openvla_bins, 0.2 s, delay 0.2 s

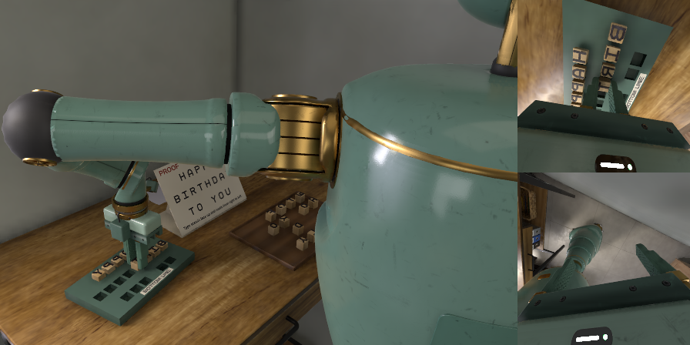R 608 -34 819, -3 89 46, 100 6 -6, 110. L -254 183 951, -3 89 46, 87 25 -42, 19. Base. Camera 643, 3 -89 -46

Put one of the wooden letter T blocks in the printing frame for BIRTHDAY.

128 128 128 128 128 128 255 128 131 129 127 128 128 76 128 128 128
